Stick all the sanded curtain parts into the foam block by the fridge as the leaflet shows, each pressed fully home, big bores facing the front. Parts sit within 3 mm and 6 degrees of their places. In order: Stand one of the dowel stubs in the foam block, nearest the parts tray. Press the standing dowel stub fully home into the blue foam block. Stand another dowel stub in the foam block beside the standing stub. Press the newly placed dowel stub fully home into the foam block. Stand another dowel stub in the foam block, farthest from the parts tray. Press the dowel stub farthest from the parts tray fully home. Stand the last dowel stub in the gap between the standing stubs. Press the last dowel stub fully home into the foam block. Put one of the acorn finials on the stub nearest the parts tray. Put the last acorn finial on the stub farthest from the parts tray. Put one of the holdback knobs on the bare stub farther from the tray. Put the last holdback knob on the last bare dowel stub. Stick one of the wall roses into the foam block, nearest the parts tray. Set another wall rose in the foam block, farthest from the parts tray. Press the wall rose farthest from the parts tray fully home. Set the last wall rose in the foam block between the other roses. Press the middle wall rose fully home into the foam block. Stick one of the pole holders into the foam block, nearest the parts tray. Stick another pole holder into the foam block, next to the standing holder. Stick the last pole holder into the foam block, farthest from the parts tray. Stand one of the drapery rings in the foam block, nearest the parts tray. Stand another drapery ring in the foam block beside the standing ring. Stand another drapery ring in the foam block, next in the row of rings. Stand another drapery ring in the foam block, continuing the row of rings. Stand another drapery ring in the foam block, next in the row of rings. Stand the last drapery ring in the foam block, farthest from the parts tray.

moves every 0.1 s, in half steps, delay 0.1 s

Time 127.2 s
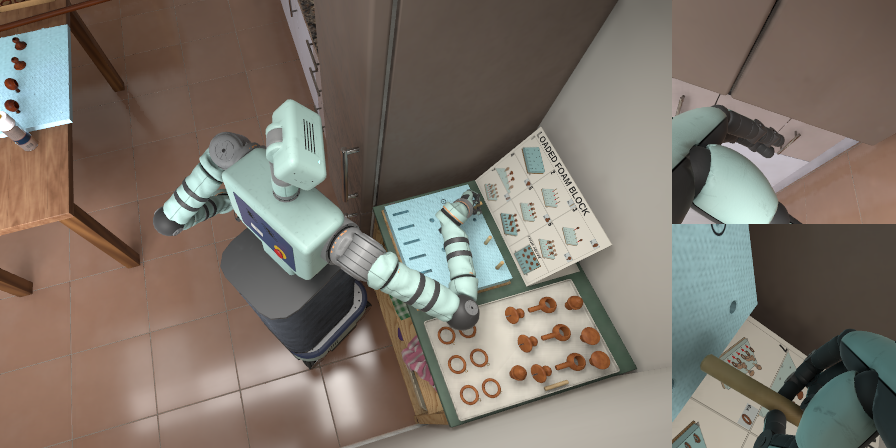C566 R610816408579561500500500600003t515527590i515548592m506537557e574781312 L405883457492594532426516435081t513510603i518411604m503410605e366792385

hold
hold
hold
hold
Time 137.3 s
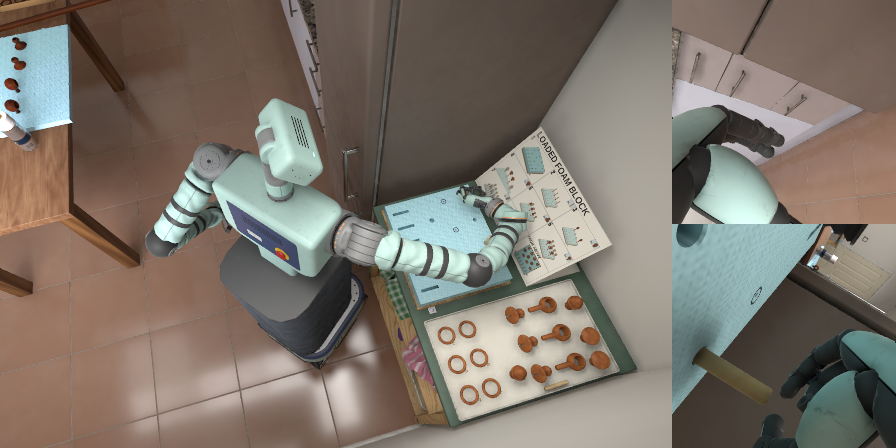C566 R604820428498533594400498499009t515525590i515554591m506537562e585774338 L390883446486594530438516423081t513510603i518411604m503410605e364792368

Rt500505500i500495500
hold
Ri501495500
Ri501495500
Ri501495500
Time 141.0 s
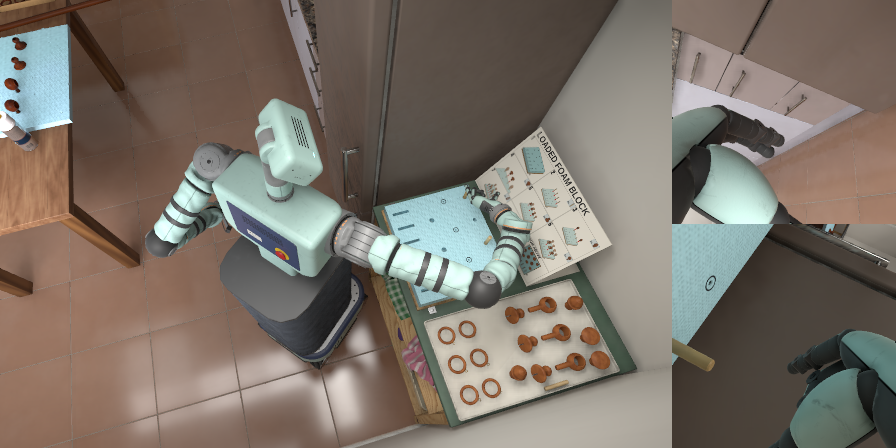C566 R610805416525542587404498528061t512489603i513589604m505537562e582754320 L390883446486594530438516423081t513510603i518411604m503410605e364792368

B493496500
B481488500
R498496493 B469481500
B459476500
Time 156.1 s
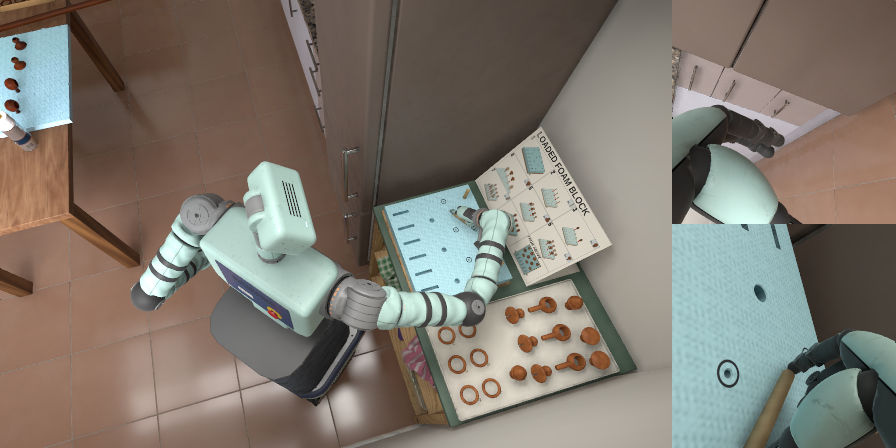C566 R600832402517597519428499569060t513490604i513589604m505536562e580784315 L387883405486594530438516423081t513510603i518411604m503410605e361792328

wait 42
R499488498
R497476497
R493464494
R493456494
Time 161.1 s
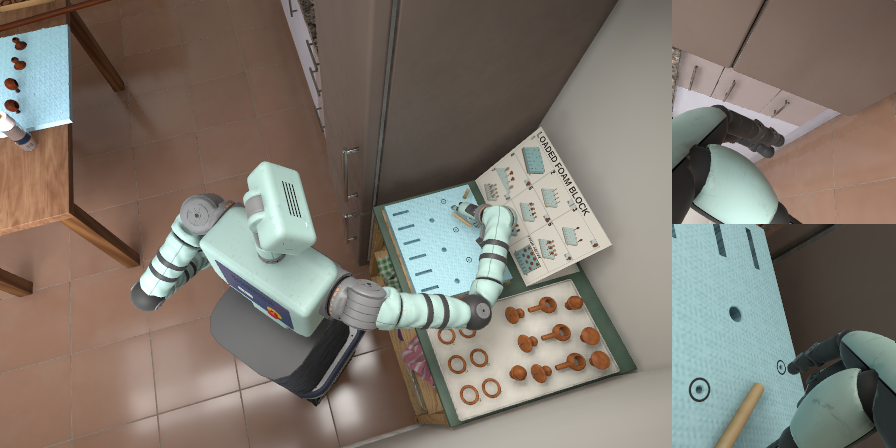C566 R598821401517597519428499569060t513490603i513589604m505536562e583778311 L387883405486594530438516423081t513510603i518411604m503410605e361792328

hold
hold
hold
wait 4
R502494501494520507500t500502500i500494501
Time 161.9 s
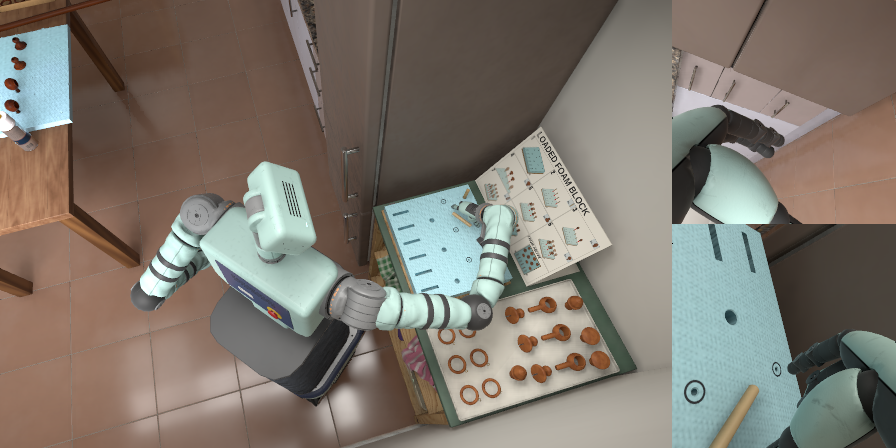C566 R598821401517597519428499569060t513490603i513589604m505536562e583778311 L387883405486594530438516423081t513510603i518411604m503410605e361792328

R504492501488540515500t500507501i500487495
R504492501486546519500t500510497i500483488
R506494502488548520500t500512492i500487488
R506496502490548520500t500512487i500490493
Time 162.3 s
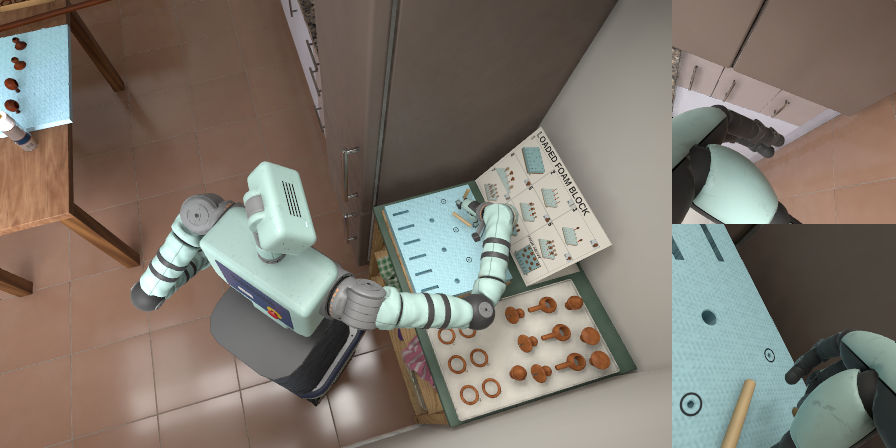C566 R599820400509599507451499587042t513499603i513571596m505536562e583775311 L387883405486594530438516423081t513510603i518411604m503410605e361792328

R506496500492548521500t500510489i501490498
R507496498494548521500t500511493i501491499
R507496498496546522500t501510497
R507498498498546522500t501510499i500496499
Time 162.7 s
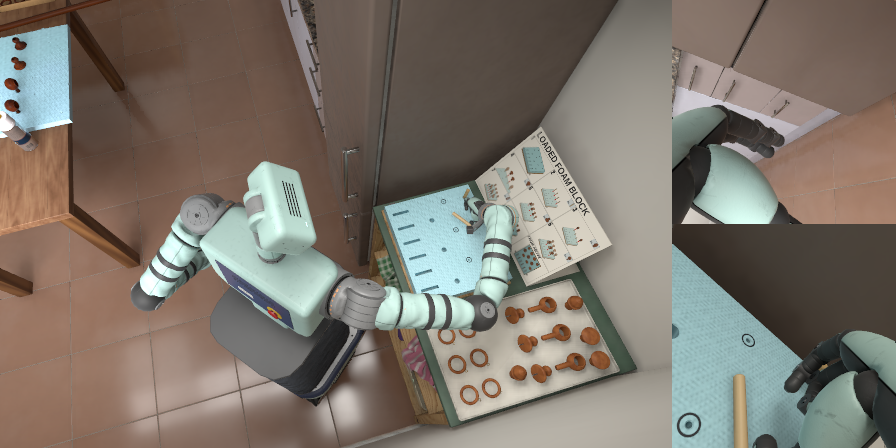C566 R601820400494600500486499599022t513513591i514560592m505536562e584773310 L387883405486594530438516423081t513510603i518411604m503410605e361792328

R507498498500548523500t500500499i500498499
R507498498502548523500t500497500i500498500
R505498497504546522500t500500501
R505502495506546522500t500502501e501486475
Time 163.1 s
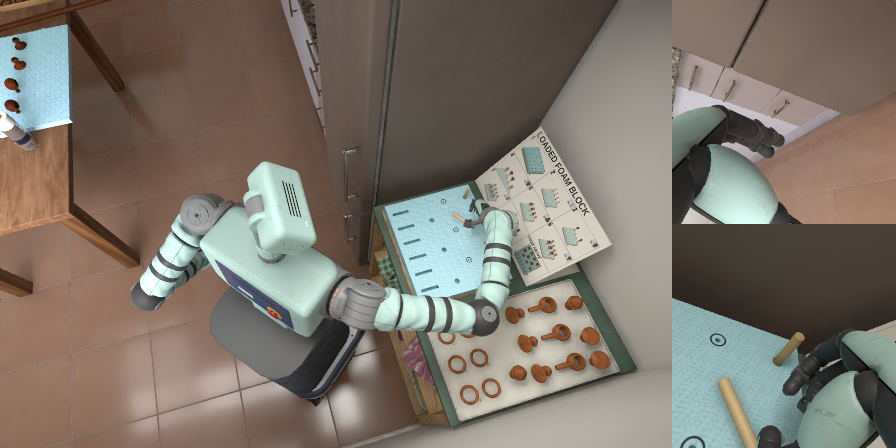C566 R602820400477597506523500597018t514516590i514557591m505536562e584772307 L387883405486594530438516423081t513510603i518411604m503410605e361792328

R505506495509548521500t501504500
R505514495511548520500t500501499i500499500
R504524495511544520500t500503499i500497499m500500499
R501532496508534515500t500501500i500499500m500500501
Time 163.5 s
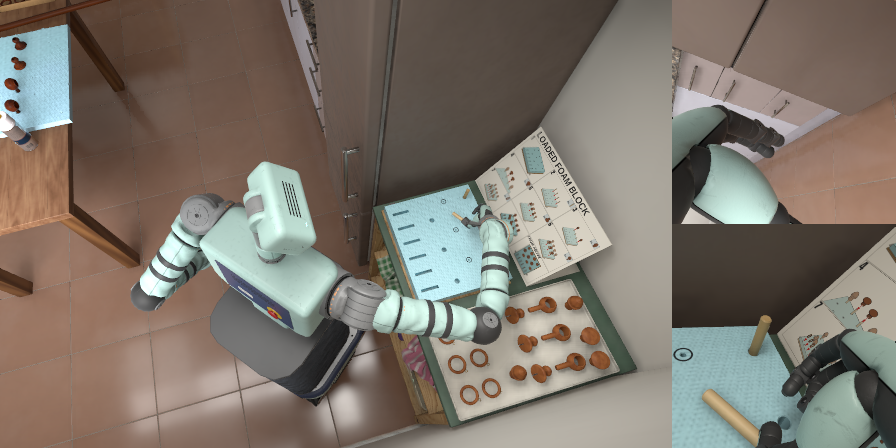C566 R603823399466591523556500583014t514520590i514556591m505536562e584770301 L387883405486594530438516423081t513510603i518411604m503410605e361792328

R501536498506522508500t500503499i500498499m500501500
R500522500503510503500t501501500i500502500m500500501
R498506499502504501500
Rt500500501i500502501
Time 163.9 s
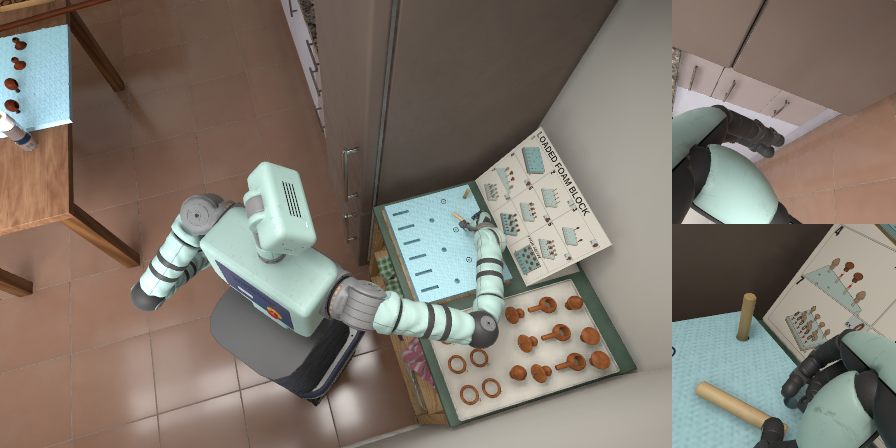C566 R603829399465588531567501574012t514522590i515556591m505537562e583773299 L387883405486594530438516423081t513510603i518411604m503410605e361792328

hold
R500498500
R500512500
R499526502499498498500
R499528502
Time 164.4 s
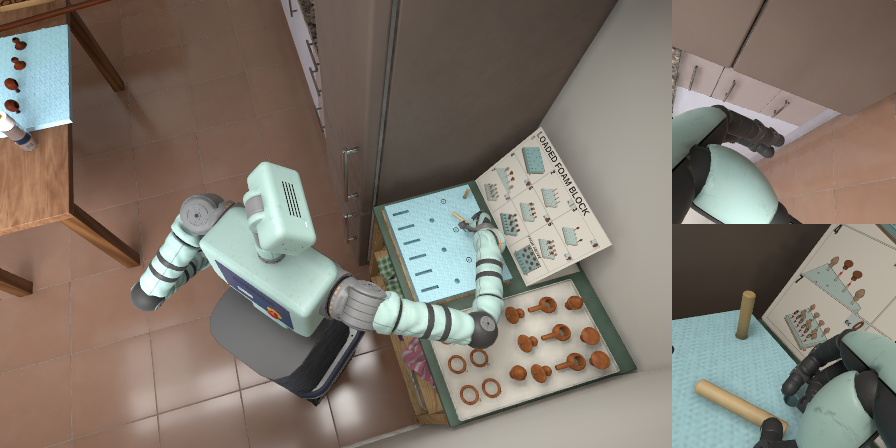C566 R603830399465588532568500574012t514522591i515557592m505536562e583774299 L387883405486594530438516423081t513510603i518411604m503410605e361792328

R500524500500500500500
R498512499
hold
hold
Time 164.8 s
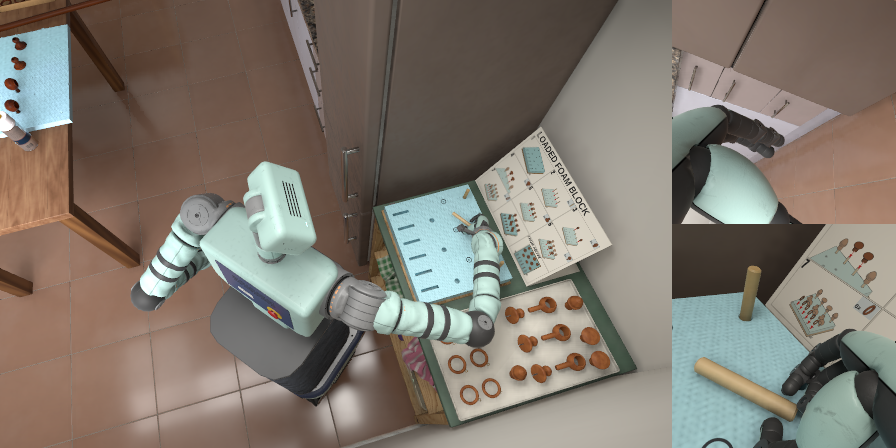C566 R604836399465588531567500574012t514522591i515557592m505536562e582777301 L387883405486594530438516423081t513510603i518411604m503410605e361792328

Rt500505500i500495500
hold
Ri500495500
Ri500495500
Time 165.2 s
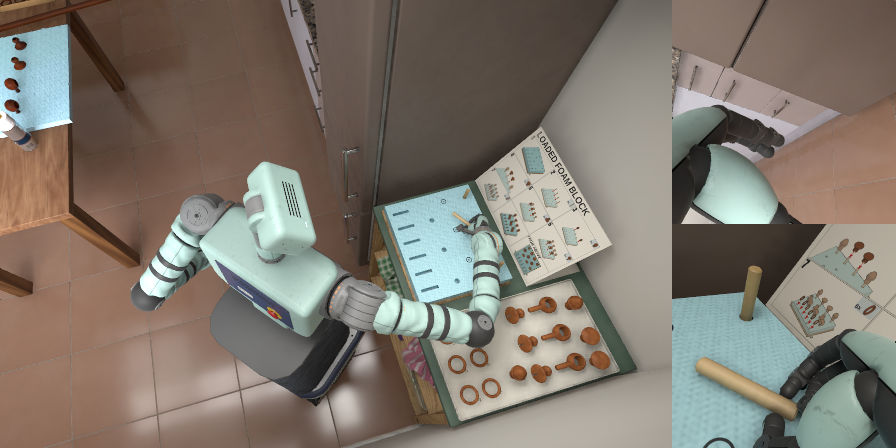C566 R603836399465588531567500574006t514526591i515553592m505536562e582777301 L387883405486594530438516423081t513510603i518411604m503410605e361792328

Rt500501500i501495500
Rt500501500i501495500
Rt500498499i500499499
Rt500500499i500498498m500500499
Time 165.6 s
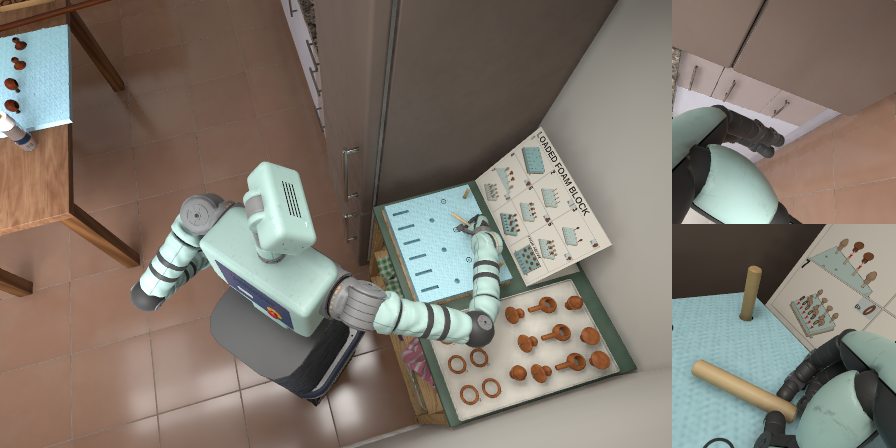C566 R603836399465588531567500574003t514527591i515549592m505536562e582777301 L387883405486594530438516423081t513510603i518411604m503410605e361792328

Rt501503498i501496497m500500497
Ri501497498
R500494500t501505498i501496499m500500497
R500486500m500500497
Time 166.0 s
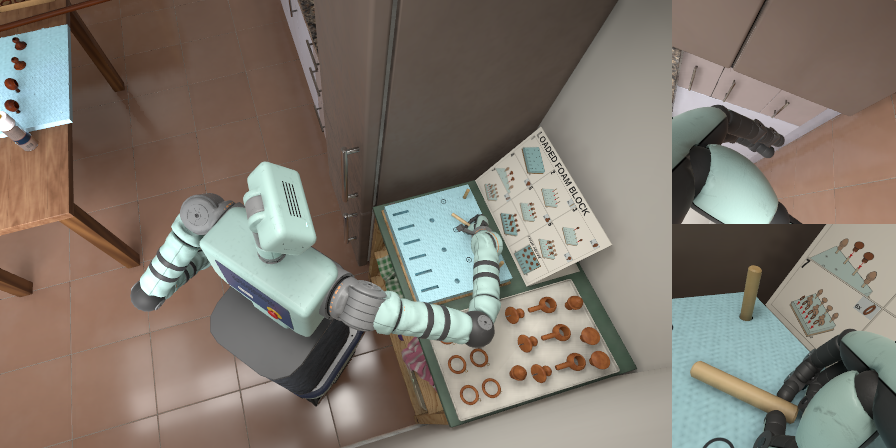C566 R603836399465588531567500574003t515527590i516548591m505536560e582777301 L387883405486594530438516423081t513510603i518411604m503410605e361792328

R498480499t500504499
R498478499t500504499i500496498m500500497
R498482499
hold
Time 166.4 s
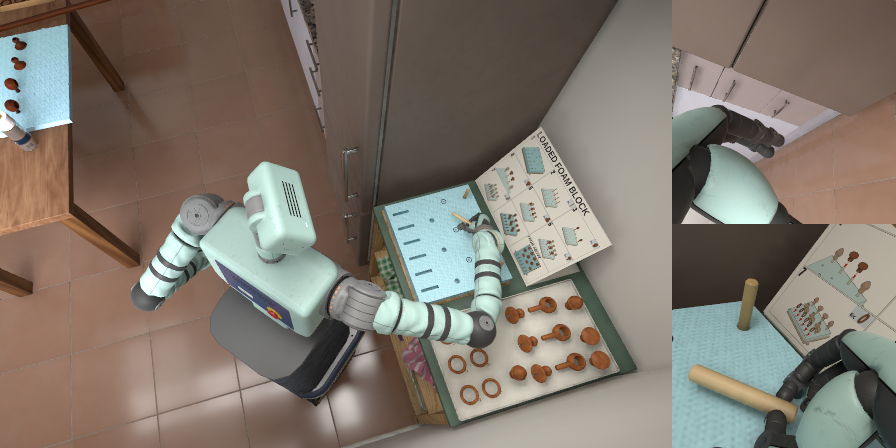C566 R604832399465588531567500574002t515527590i516548591m505536556e583775300 L387883405486594530438516423081t513510603i518411604m503410605e361792328

Rt501505498i501495498m500500498
hold
hold
R499482502m500501499
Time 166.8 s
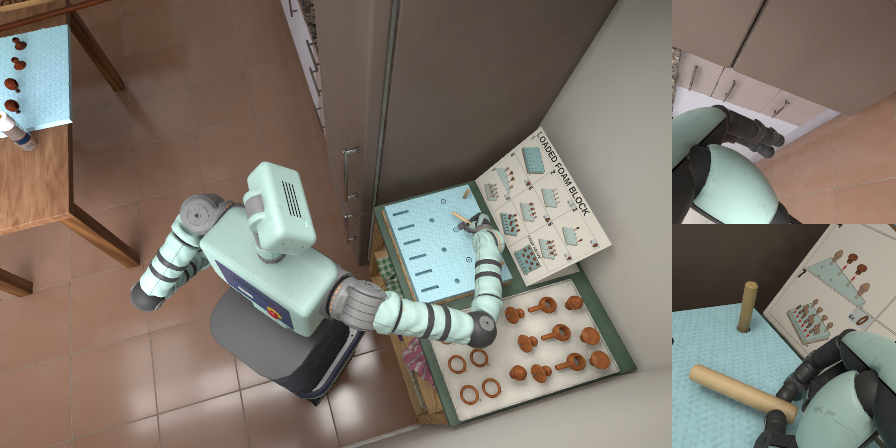C566 R603832399465588531567500574002t515528590i516547592m505536554e583775300 L387883405486594530438516423081t513510603i518411604m503410605e361792328

R499466502499498498500
R499452502494494492500
R499446504491492487500
R501452504490488485500
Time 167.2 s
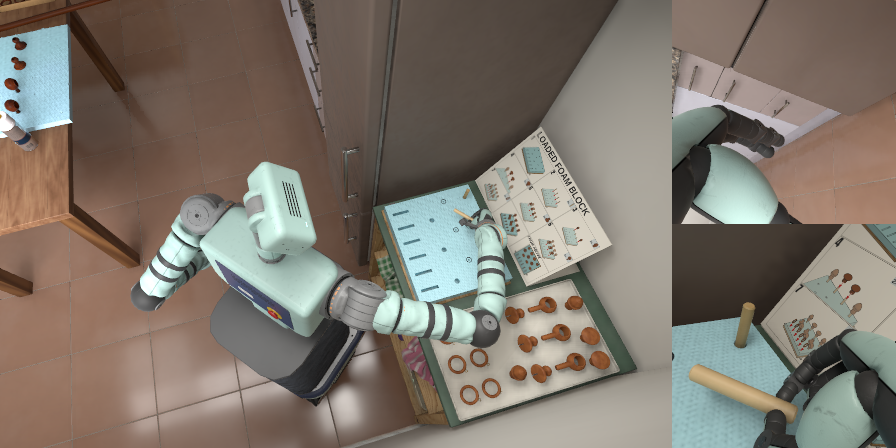C566 R604825399468591528565500576002t515528590i516547592m505537553e584771300 L387883405486594530438516423081t513510603i518411604m503410605e361792327

R503462505488488484500
R499478504492492490500
hold
hold
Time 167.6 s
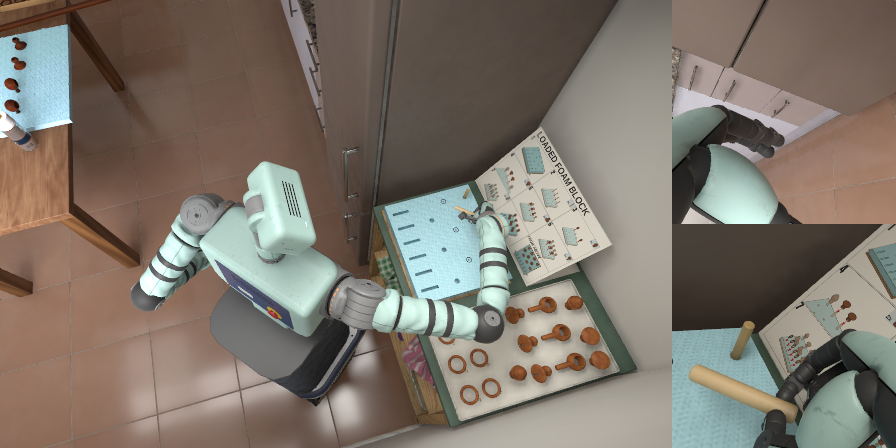C566 R604819400475595520560499580002t515528590i516547592m505537553e585767301 L387883405486594530438516423081t513510603i518411604m503410605e361792328

hold
Re494526498
Re488554499
Re484564500
Re481566507
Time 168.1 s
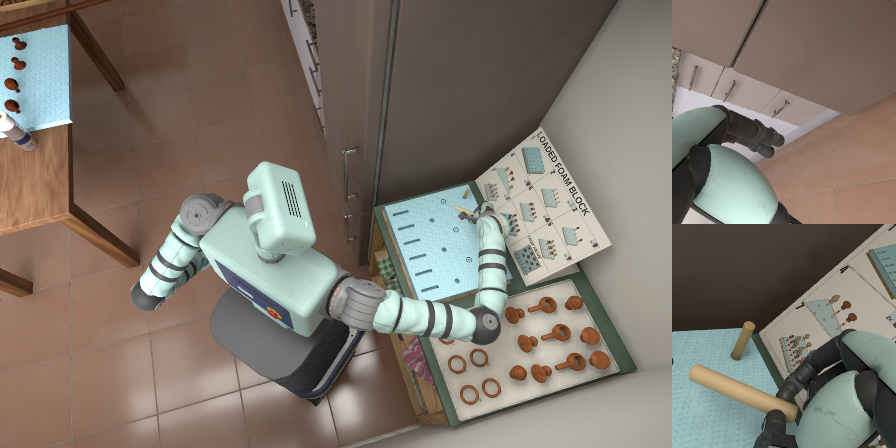C566 R604818400475595520559499580002t515528590i516547592m505537553e584772301 L387883405486594530438516423081t513510603i518411604m503410605e361792328

Re476568512
Re472570517
Re471562521
hold
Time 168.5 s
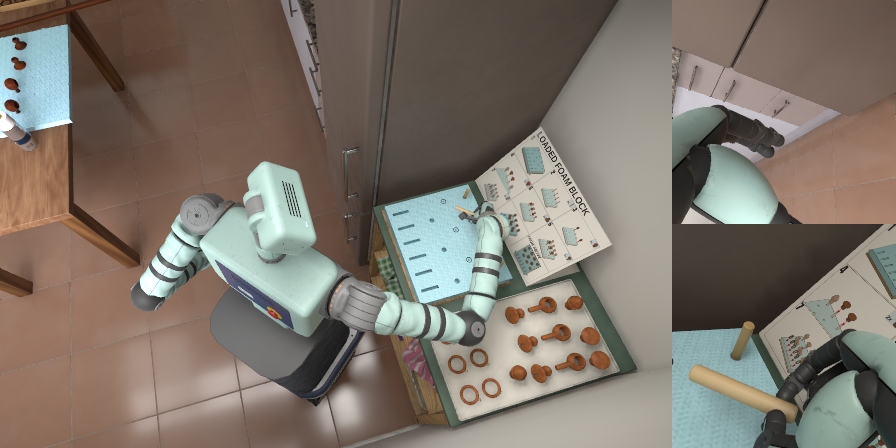C566 R604818400475595520559499580002t515528590i516547592m505537553e578787303 L387883405486594530438516423081t513510603i518411604m503410605e361792328

hold
hold
R500496500
hold
R499490502494494492500e502500509
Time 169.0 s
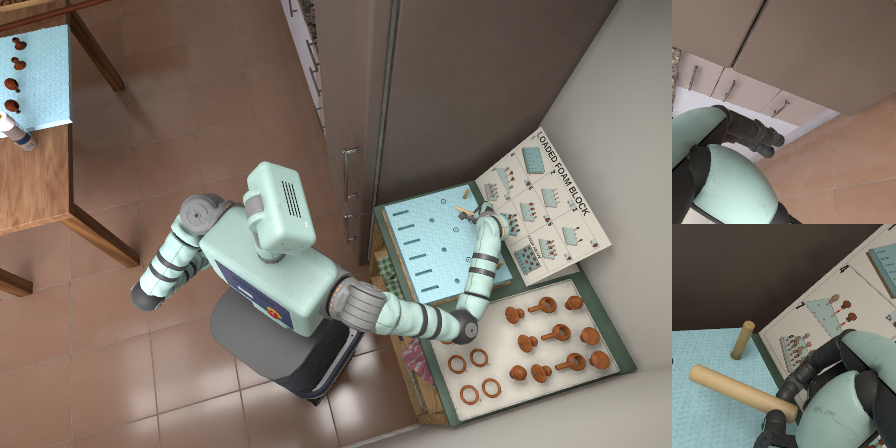C566 R604819400475595520560499580002t515528590i516547592m505537553e576791305 L387883405486594530438516423081t513510603i518411604m503410605e361792328

R501478504485484477500e509486519
R502474509480476466500
R504478509478472459500
R504486509481470455500
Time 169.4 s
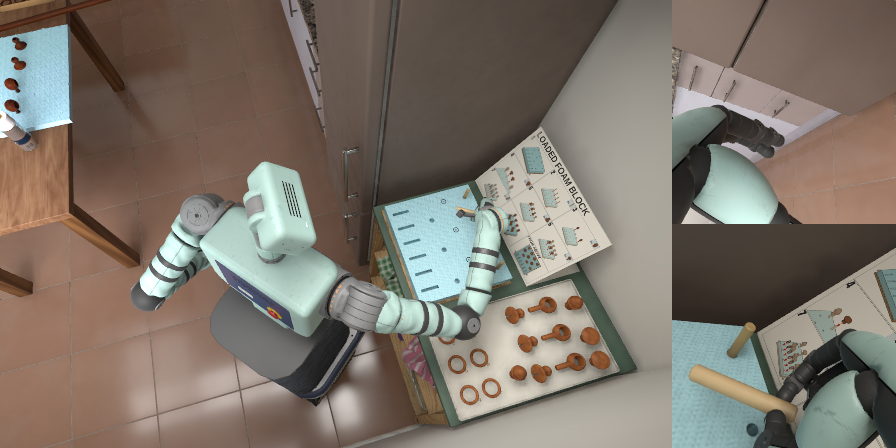C566 R605816401488599509550498586002t515528590i516547592m505537553e578789308 L387883405486594530438516423081t513510603i518411604m503410605e361792328

R502492509484470454500
R502496507486470455500
R503498505488470453500
R503500505492470452500
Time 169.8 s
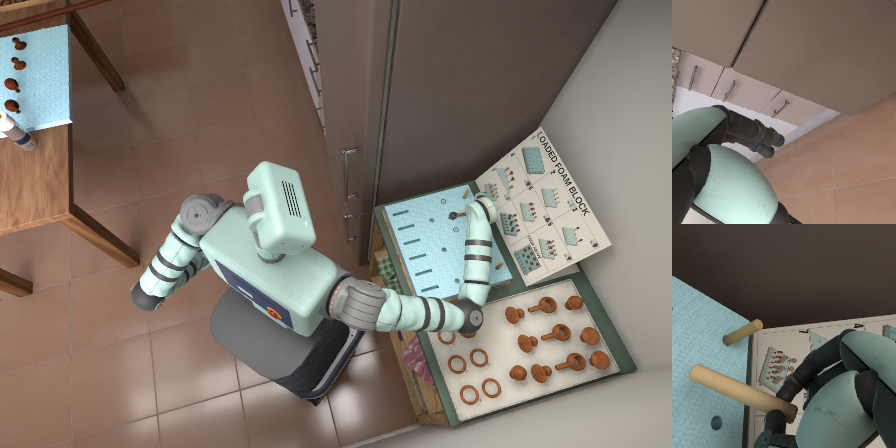C566 R608814402523597497528497596002t515528590i516547592m505537553e579786311 L387883405486594530438516423081t513510603i518411604m503410605e361792328

R503500505496470453500
R503500505498470454500
R503502503501470452500
R503502503503470451500
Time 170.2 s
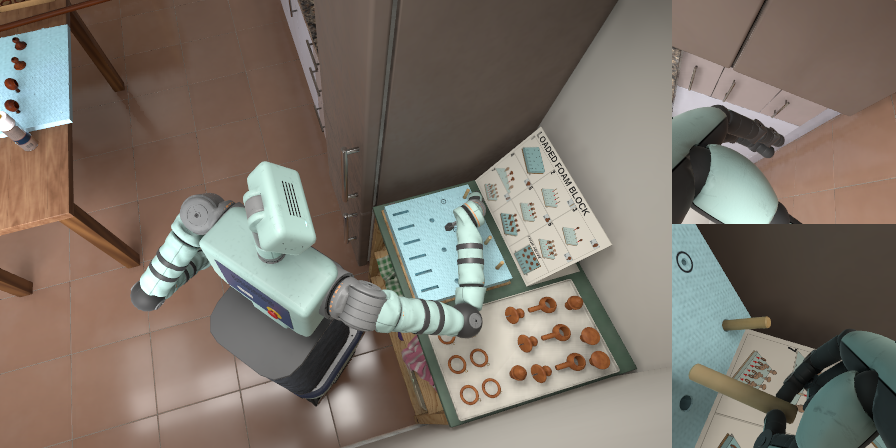C566 R610814403556583502503495600002t515528590i516547592m505537553e578788307 L387883405486594530438516423081t513510603i518411604m503410605e361792328

R505504504505470452500
R506508502507472458500
R504514501507480469500
R502516501505488481500
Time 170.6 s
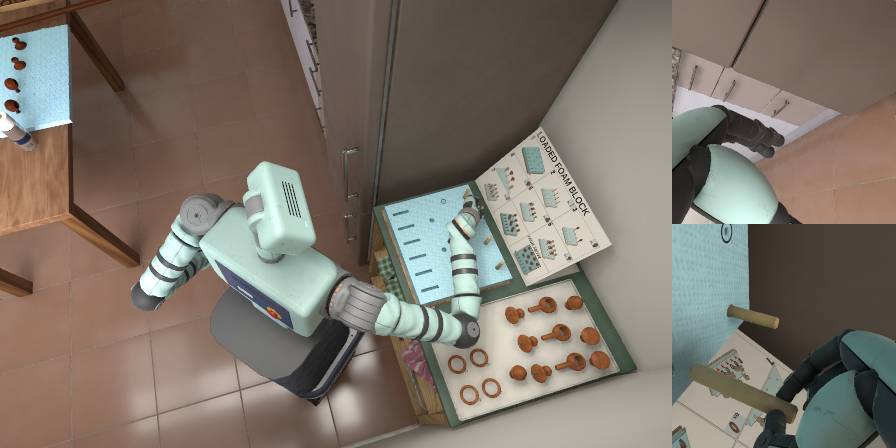C566 R612815405579558520479495598002t515528590i516547592m505537553e577790301 L387883405486594530438516423081t513510603i518411604m503410605e361792328

hold
R498500499501498498500
hold
hold
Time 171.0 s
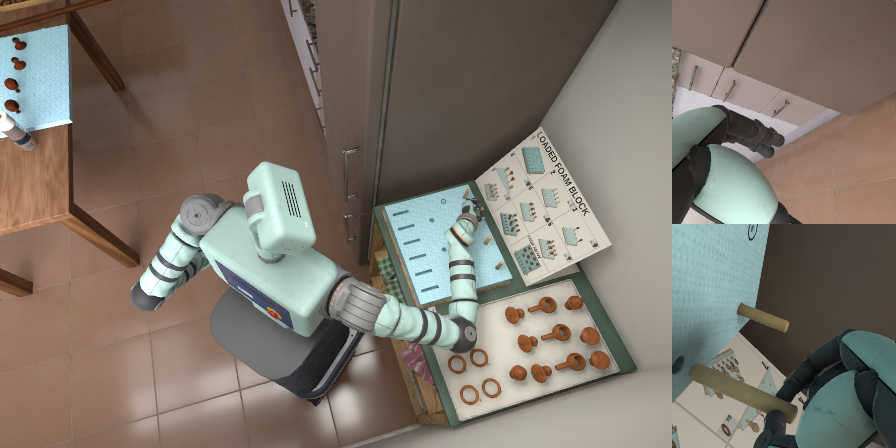C566 R612817405583550526472495596002t515528590i516547592m505537553e575792299 L387883405486594530438516423081t513510603i518411604m503410605e361792328

R499504502502500499500i501495497
R499508502t501507497i501493496
R500506500t501508497
Ri501492496m500500499
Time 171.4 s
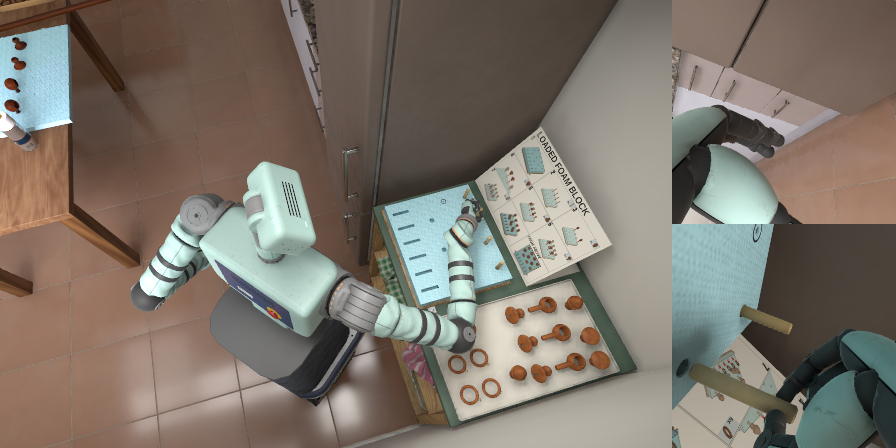C566 R612818405583549527472494596002t515528590i515547591m505537553e574794299 L387883405486594530438516423081t513510603i518411604m503410605e361792328

hold
hold
R498498499499500498500
R498500499497500495500
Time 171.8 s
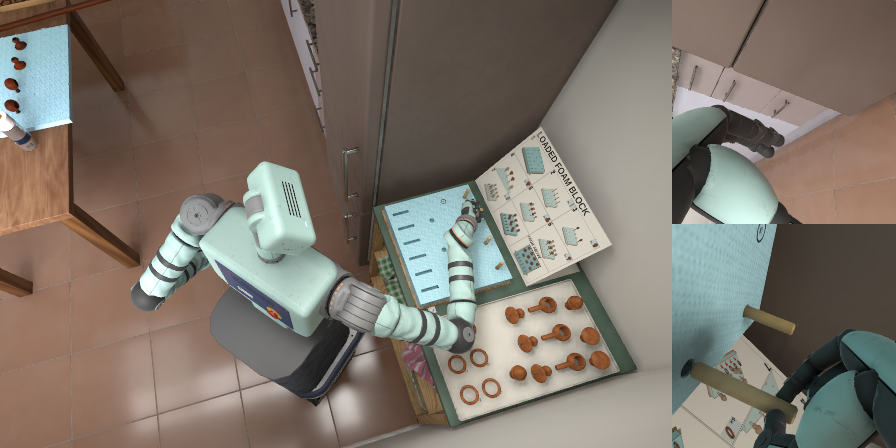C566 R612819405583549527472494596002t515528590i515547592m505537552e574794299 L387883405486594530438516423081t513510603i518411604m503410605e361792328

R498502499
R500504500
R500506500
R498506499
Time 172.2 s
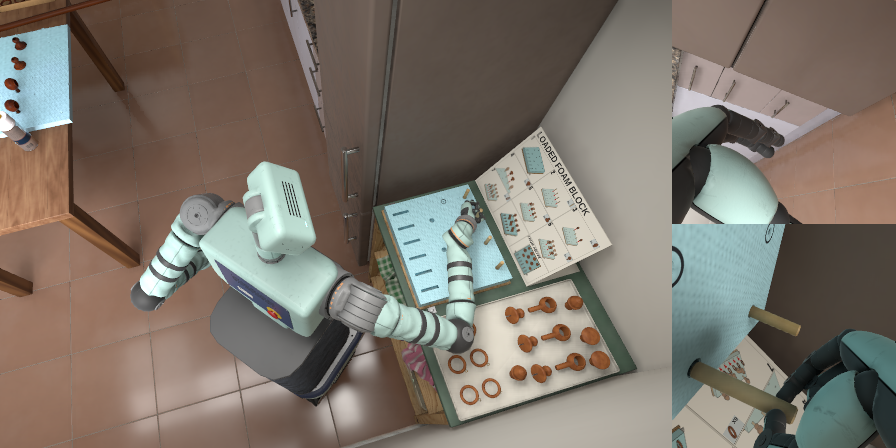C566 R612820405584548526472496596002t515528590i515547592m505537552e574795299 L387883405486594530438516423081t513510603i518411604m503410605e361792328

hold
hold
hold
R499504502
R499512502
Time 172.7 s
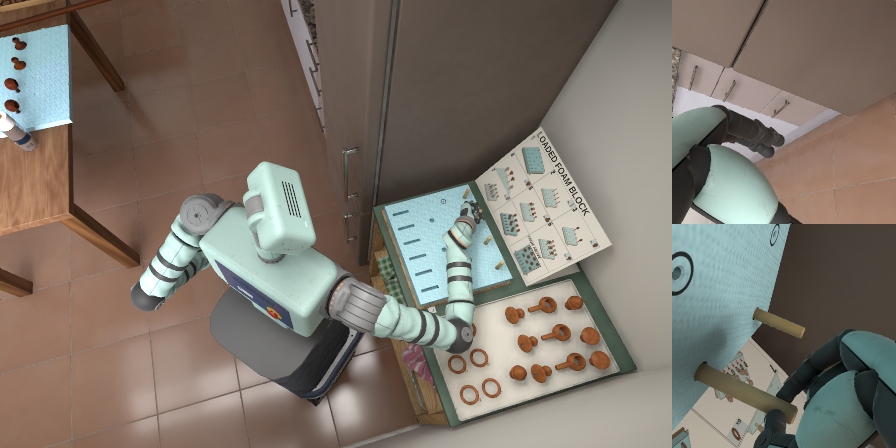C566 R612821405584548526472496596002t515528590i515547592m505537552e573795299 L387883405486594530438516423081t513510603i518411604m503410605e361792328

R498516499
R498514499
R500506500
hold
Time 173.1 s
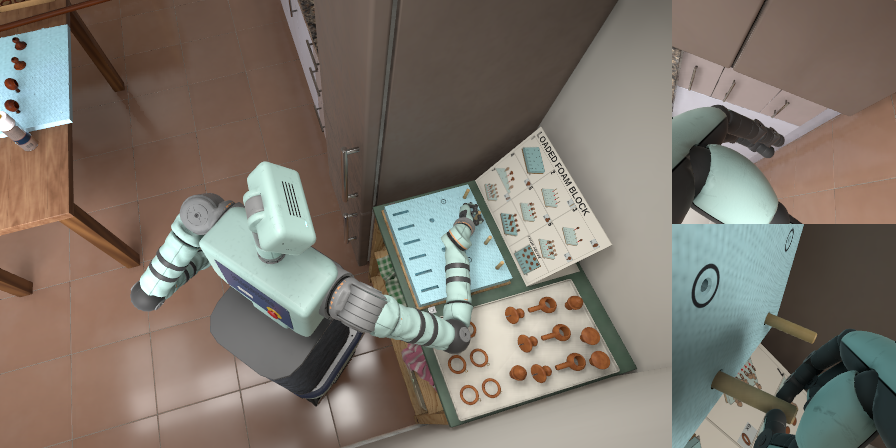C566 R612825405584548526472496596002t515528590i515547592m505537552e572797300 L387883405486594530438516423081t513510603i518411604m503410605e361792328

hold
Rt501506498i501494497
Rt500502499i500498499
Rt500499500i500501500
Rt500499500i500501500
